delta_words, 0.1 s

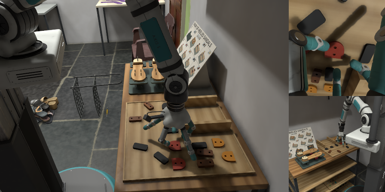R 86 594 583, 0 100 1, 69 0 72, 56, tips 0 -36 137, 111 -36 131, 21 29 137, -21 29 138, -109 -35 133. Base. Camera 1442, -2 56 83, 100 4 0

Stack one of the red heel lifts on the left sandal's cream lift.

R right 2 down 11 near 6 ccw 1 close 1t500500500i503499497m500499500r501499500l496499496 B500500500
